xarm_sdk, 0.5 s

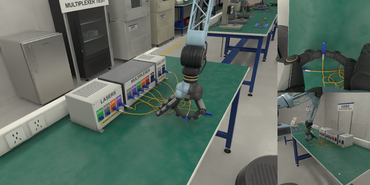R 600 195 33, 4 9 -100, 100 -4 4, 6, tips 0 -16 156, 30 123 158, 0 12 159, -30 126 155. Camera 516 1005 585, 31 -83 -46, -95 -32 -7
arm.set_servo_cartesian([599.9, 194.9, 33.5, 177.7, -5.0, 87.9])
arm.set_gripper_position(31)
arm.move_thumb(0.0, -16.5, 156.5)
arm.move_index(30.3, 123.3, 158.3)
arm.move_middle(0.0, 12.4, 159.4)
arm.move_ring(-30.3, 126.2, 155.4)

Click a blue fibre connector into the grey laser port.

arm.set_servo_cartesian([609.9, 199.9, 70.6, 176.5, -5.6, 82.6])
arm.set_gripper_position(0)
arm.move_thumb(0.0, 3.3, 144.0)
arm.move_index(30.3, 126.1, 155.6)
arm.move_middle(0.0, -20.3, 134.6)
arm.move_ring(-30.3, 125.9, 155.8)
